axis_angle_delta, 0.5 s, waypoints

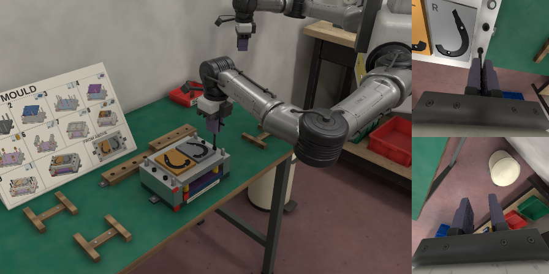R 522 -213 187, 0 1 -100, 28 -96 -1, 28. L 507 371 161, 4 -1 -100, -50 -87 -1, 6. Base. Camera 312 1279 754, 19 -80 -56, -97 -24 1

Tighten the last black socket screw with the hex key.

right position: 0.0 0.0 0.0
left position: -0.1 0.4 0.0; rotation: -0.01 0.00 1.00 66.9; gripper: 0.0
base: 0.0 0.0 0.0
